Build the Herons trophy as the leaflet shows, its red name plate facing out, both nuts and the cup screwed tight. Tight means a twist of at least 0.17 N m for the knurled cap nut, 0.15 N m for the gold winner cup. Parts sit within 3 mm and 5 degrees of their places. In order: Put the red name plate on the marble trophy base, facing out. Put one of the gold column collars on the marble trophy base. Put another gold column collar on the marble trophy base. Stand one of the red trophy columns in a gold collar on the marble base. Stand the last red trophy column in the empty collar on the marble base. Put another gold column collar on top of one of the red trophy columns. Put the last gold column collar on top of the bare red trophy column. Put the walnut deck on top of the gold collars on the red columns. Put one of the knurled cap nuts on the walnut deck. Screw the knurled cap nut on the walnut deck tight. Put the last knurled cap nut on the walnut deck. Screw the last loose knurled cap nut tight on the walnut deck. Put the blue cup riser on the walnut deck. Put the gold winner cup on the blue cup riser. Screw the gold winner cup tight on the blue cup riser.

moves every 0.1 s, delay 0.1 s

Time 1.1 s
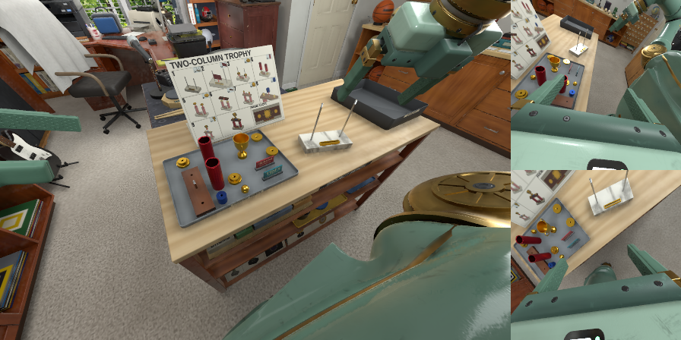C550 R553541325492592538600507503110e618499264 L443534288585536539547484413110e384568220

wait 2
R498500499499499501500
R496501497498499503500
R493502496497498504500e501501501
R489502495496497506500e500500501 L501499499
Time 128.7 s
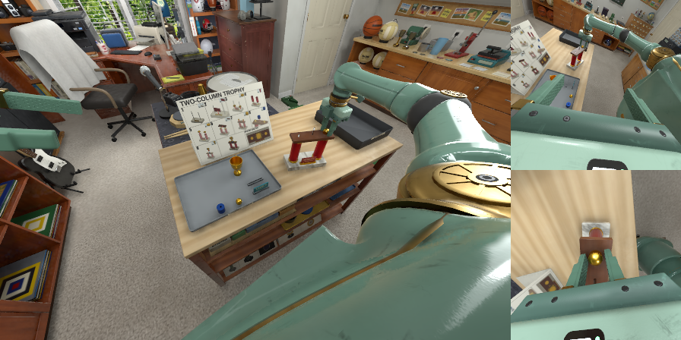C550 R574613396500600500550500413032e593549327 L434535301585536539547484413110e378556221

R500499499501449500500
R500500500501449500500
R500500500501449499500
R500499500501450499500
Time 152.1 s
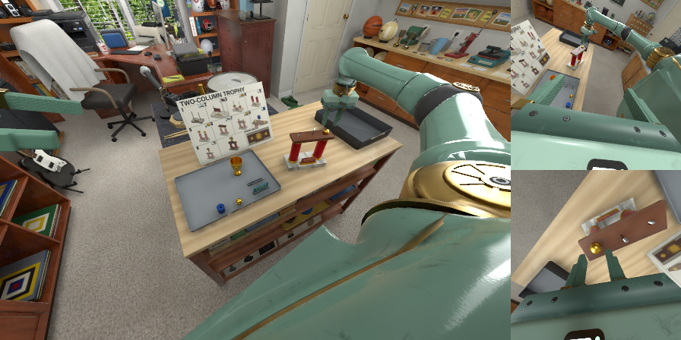C550 R574603396500600500400500494034e595546326 L434535301585536539547484413110e378557221

R500500500500449500500e499499500
R500499500500449499500
R500499500501450499500
R500499499501450500500
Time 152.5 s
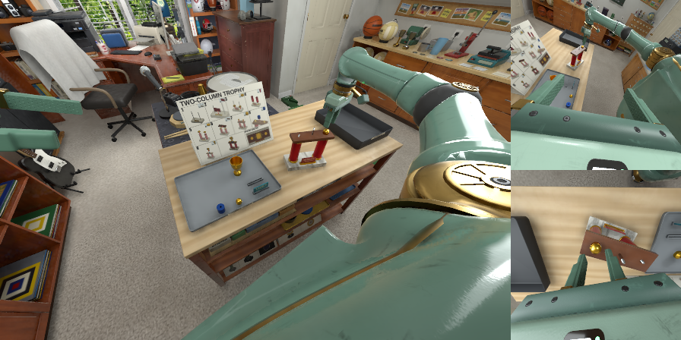C550 R574603396500600500433500426034e594546327 L434535301585536539547484413110e378556221

R501500499501453500500
R500500500501471500500
R500500500500490500500
hold
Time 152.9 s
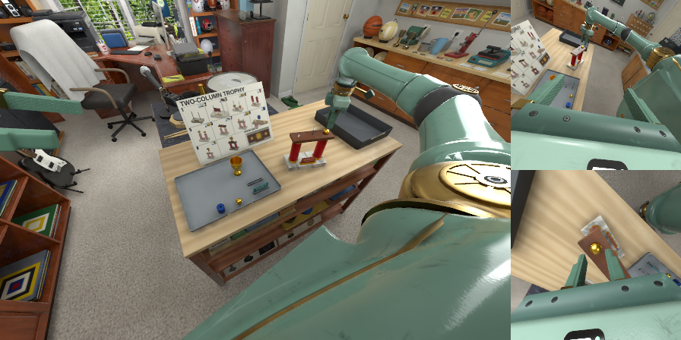C550 R574603396499600500481500402034e595547326 L434535301585536539547484413110e378556221

hold
R499492498500495500500
R495486496500490500504
R488489492500486499500
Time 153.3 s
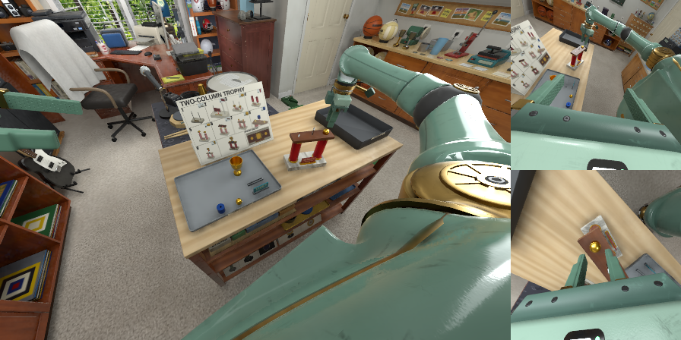C550 R574601396499600500487500401034e595546326 L434535301585536539547484413110e378556221

R481494487500483500500
R476498484500482500500
R474501482500482500500
R473502481500481500500
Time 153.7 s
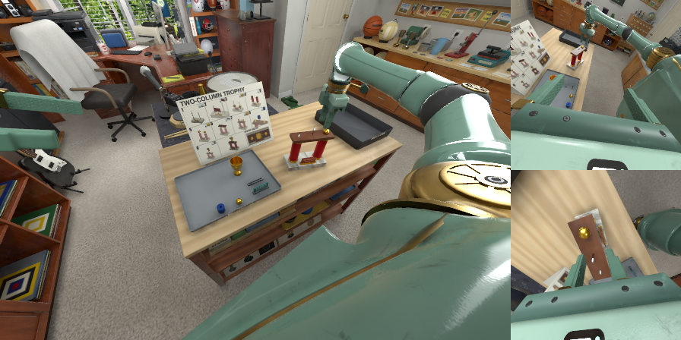C550 R565599390500600500513500401038e597545325 L434535301585536539547484413110e378556221

R473502481500481500503
R473502482500482500500
R472502482500482500496
R473502482500482501500
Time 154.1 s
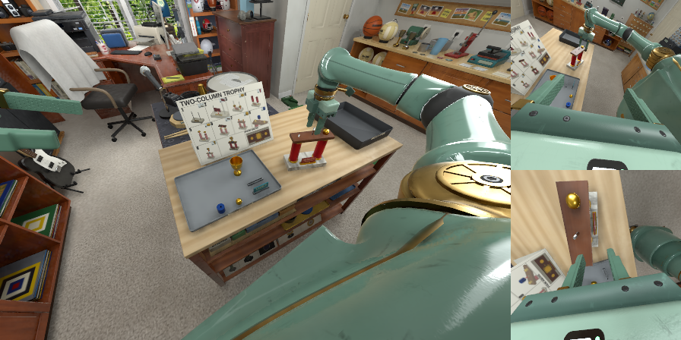C550 R553600382500600501540500408038e597546324 L434535301585536539547484413110e378556221

R473503482499482501500
R473503481499482500500e494499505
R473504482500482500500e492501506
R473504483500482500500
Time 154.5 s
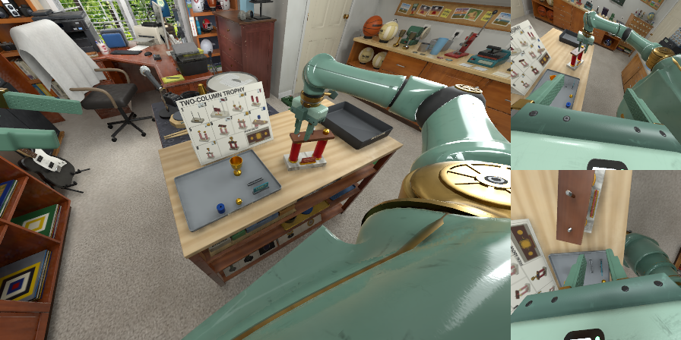C550 R541602374500600500564500423037e596546326 L434535301585536539547484413110e378556221

R474507482500481500505
R475509483500482500500
R475510483500482500500
R476511484500482500500
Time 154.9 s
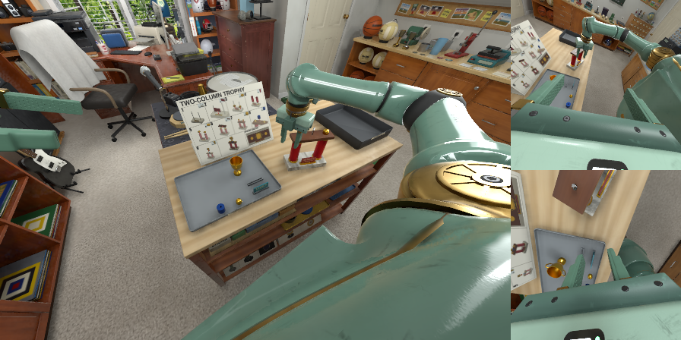C550 R529605367500600500583500444042e592549328 L434535301585536539547484413110e378556221

R476513484500482500500
R477516484500482500500
R478517485500482501500
R478518485500482501503
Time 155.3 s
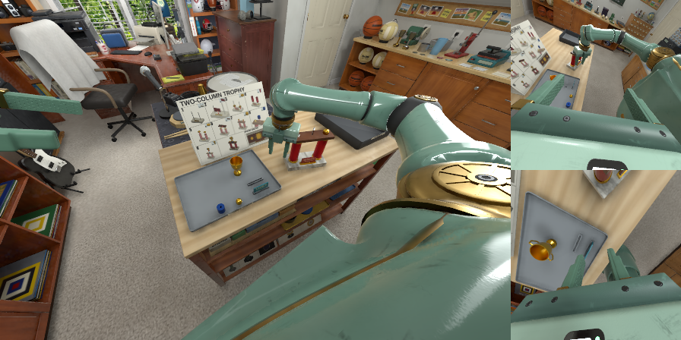C550 R519612360500600500595500470042e586554331 L434535301585536539547484413110e378556221

R477518485500482500500
R478519485500481500500
R478519486500481500497
R478519485500482500500
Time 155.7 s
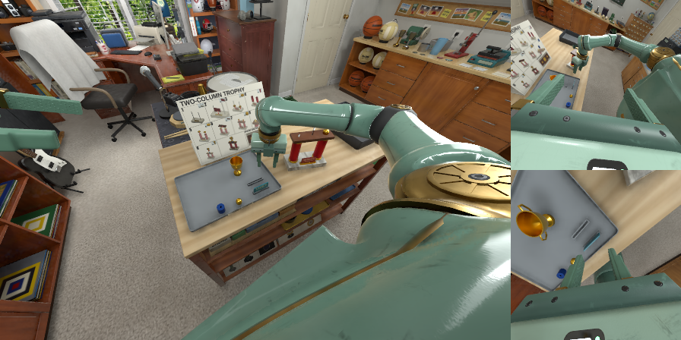C550 R509620353500600500600500498045e580560333 L434535301585536539547484413110e378556221

R478518485500482500500
R478519485500482500500
R478519485501482501500
R478518485501482501500
